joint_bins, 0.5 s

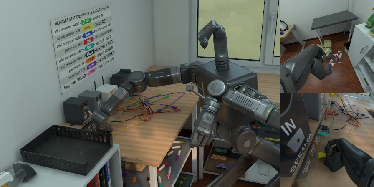R joints 93 23 -110 54 -107 101 5, 606 -345 6, 33 -31 -89, -79 -61 -8, 0, tips 16 38 107, 24 51 108, 7 44 70, -10 41 62, -21 39 57. L joints 139 81 -102 140 -108 100 -61, 401 335 268, 35 -22 -91, -53 -85 0, 7, tips 17 -31 107, 18 -62 108, 6 -43 74, -10 -40 66, -22 -39 60. Torso joints 191. Base. Camera 906 1257 907, -31 -87 -38, -93 35 -6

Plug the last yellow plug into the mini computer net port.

128 128 128 128 128 128 128 0 128 129 127 127 128 127 128 128 128 128 128 128 128 128 127 128 128 128 128 128 128 128 17 128 128 128 128 128 128 128 128 128 128 128 128 128 128 128 128 128 128 128
